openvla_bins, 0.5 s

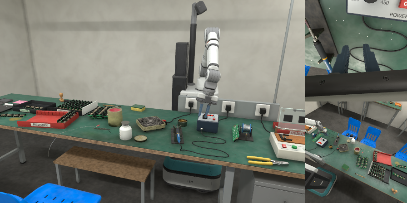R 285 76 1243, -21 96 17, 97 22 -7, 24. Base. Camera 569, 0 -95 -30

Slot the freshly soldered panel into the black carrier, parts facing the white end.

216 124 145 147 139 163 56 128 128 128
